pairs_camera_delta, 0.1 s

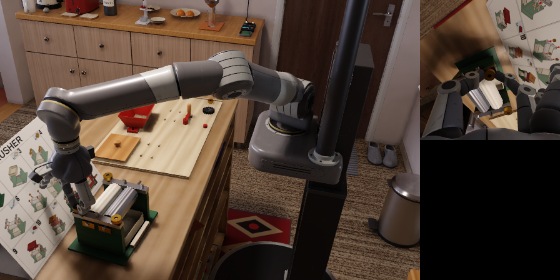R -344 166 1082, -4 85 53, -72 -39 58, 19, tips 0 -23 176, 30 122 159, 0 19 178, -30 121 160. Base. Camera 877, 4 -85 -53

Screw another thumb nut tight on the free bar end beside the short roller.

position x=+0 y=+0 z=+1 rotation rx=-1.1 ry=+23.5 rz=+14.8 grip=-14 thumb thumb_x=+0 thumb_y=+18 thumb_z=-7 index index_x=+0 index_y=+0 index_z=+0 middle middle_x=+0 middle_y=-28 middle_z=-13 ring ring_x=+0 ring_y=+1 ring_z=+0 | base forward=+0 left=+0 turn_left=+0.0
